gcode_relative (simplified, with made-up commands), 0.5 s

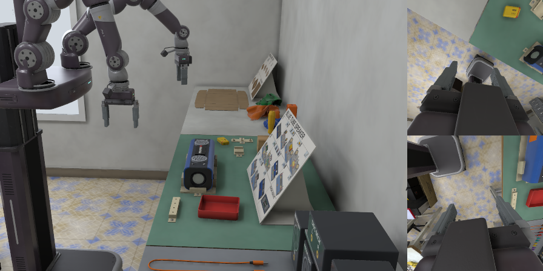R 343 -191 245, 0 0 -100, 100 0 0, 94. L 490 376 287, 1 0 -100, 34 -94 0, 80. Base. Camera 734 -1580 697, -7 94 -33, 100 7 1

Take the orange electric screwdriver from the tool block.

T1 G91 G1 X1.9 Y0.7 Z-0.5
T2 G91 G1 X2.0 Y0.7 Z-1.1 A0.0 B0.1 C0.0 S80.0
M100 (base) 100.5 15.2 -4.7
